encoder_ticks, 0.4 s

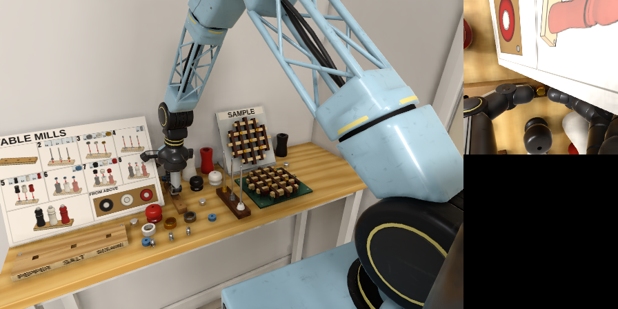R joints -11 43 5 103 3 24 12, 746 212 27, 15 13 -98, 99 0 15, 18, tips 0 -22 157, 30 125 157, 0 20 160, -30 122 159. Torso joints 524. Base. Camera -73 313 547, 83 -34 -44, -38 -93 -1
1920,2534,2110,3216,2077,2325,2188,18,0,-22,157,30,125,157,0,20,160,-30,122,159,524,0,0,2048

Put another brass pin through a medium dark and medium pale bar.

1920,2533,2110,3216,2077,2325,2188,11,0,-18,158,30,125,157,0,15,160,-30,124,157,524,0,0,2048
